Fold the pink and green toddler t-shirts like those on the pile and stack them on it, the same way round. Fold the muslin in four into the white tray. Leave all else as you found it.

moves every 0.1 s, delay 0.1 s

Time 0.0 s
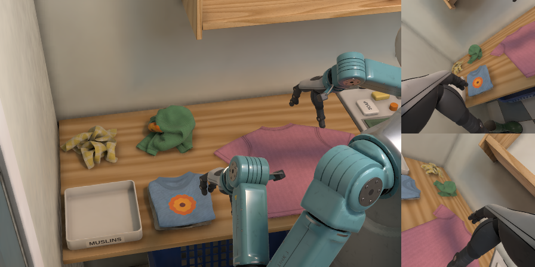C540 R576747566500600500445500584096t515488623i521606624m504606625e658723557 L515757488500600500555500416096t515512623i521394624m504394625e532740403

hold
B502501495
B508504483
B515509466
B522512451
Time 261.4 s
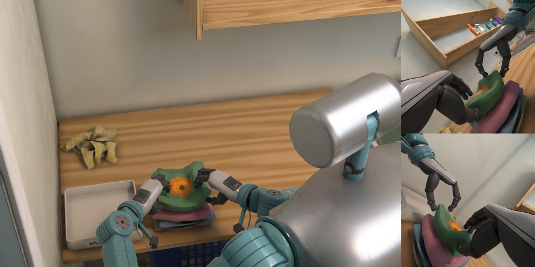C540 R505781522453577543443436551033t515523624i521571625m504571625e604779524 L478781516526577559469564430033t515477624i521429625m504429625e476772406

R503495491500498500500 L500495491500501500500
R504492490 L500492489499502500500
R504489492498499498500 L500488491497502501500
R503487495496499496500e492496503 L499487494495502502500
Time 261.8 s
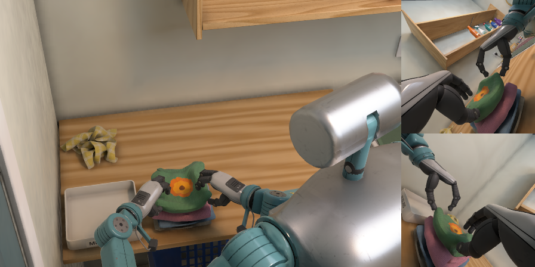C540 R506779519452577543442436550033t515523624i521571625m504570625e604780523 L478779513527577558468564430033t515477624i521430625m504429625e475771403

R502484498496499495500 L499485497494501503500
R502483499496499495500 L498485498494501503500
R502484500496499495500 L498484500495501502500
R502484502496499496500 L498484501495500502500
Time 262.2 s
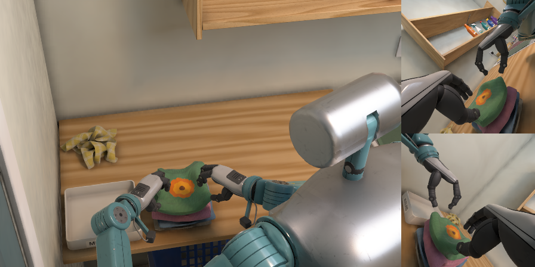C540 R508773517457582537437443553033t515523624i521571625m504570625e600778524 L477773511525582551464557426033t515477624i521430625m504429625e470765402

R501484504496500496500 L498484503495500503500
R501484505496500495500 L496483504495500503500
R501483507496500495500 L496483506495500502500
R501484508497500496500 L496484507495500502500
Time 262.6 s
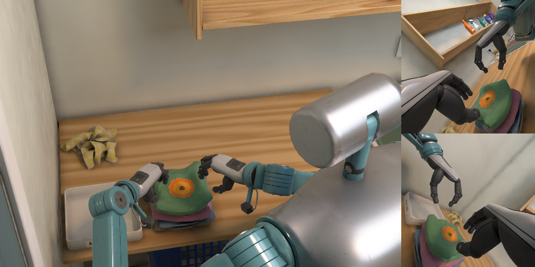C540 R509766518462587532433450556033t515523624i521571625m504570625e595775525 L476766511522587545462550422033t515477624i521430625m504429625e465760406

R500488507498500497500 L498487506496500502500
R500492505498500498500e493493505 L498491505
R500496503 L499496502499500501500
R500498501
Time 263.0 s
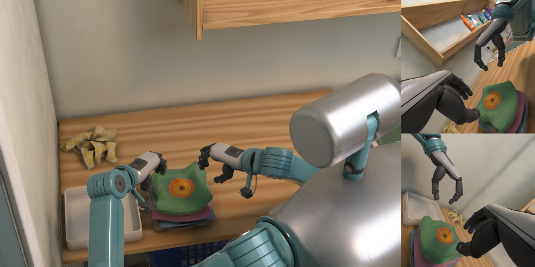C540 R509761521466590528431456557033t515523624i521571625m504570625e591772526 L475761514519590540461544419033t515477624i521430625m504429625e462756411

L500500500
hold
hold
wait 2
L500500501
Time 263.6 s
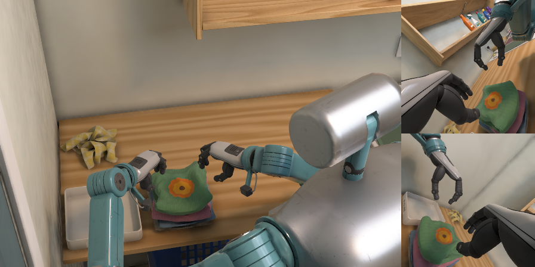C540 R509760521466590528431456558033t515523624i521571625m504570625e591772527 L474760514519590539460544419033t515477624i521430625m504429625e462756412

hold
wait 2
R500500500500501500500t500494500i500506500m500507500 Lt500506500i500493500m500494500
R499501501499501499500t500488500i500512500m500512500 L501501501499499500500t500512500i500488500m500488500
R498502502498502498500t500484500i500516500m500516500 L502502502497498501500t500516500i500484500m500484500
